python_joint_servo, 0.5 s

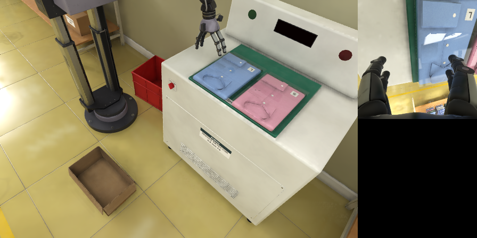R joints -20 123 138 -5 -77 21, 803 255 977, 23 0 -97, 97 0 23, 126, tips 18 -74 147, 18 74 147, -18 74 147, -18 -74 147. Torso joints 887. Camera 1370 -555 1611, -43 46 -78, 70 71 4
arm.servo_j([-0.352, 0.123, 0.138, -0.082, -1.352, 0.365])
arm.gripper.move(0.126)
arm.move_thumb(0.018, -0.074, 0.147)
arm.move_index(0.018, 0.074, 0.147)
arm.move_middle(-0.018, 0.074, 0.147)
arm.move_ring(-0.018, -0.074, 0.147)
torso.move(0.887)

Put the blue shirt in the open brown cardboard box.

arm.servo_j([-0.353, 0.122, 0.137, -0.086, -1.342, 0.367])
torso.move(0.829)
